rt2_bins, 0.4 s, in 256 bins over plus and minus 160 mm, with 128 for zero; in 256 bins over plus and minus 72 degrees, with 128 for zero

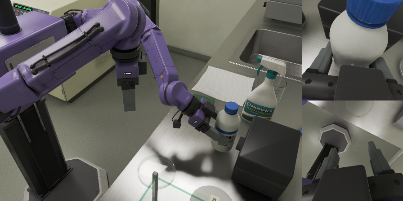R 543 -40 284, 0 0 -100, 60 -80 0, 61. L 770 159 95, 85 15 -51, 17 -99 0, 71. Camera 851 -455 708, -38 66 -65, 86 50 0

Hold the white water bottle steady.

0 128 128 128 128 128 128 89 128 128 128 128 128 128 90
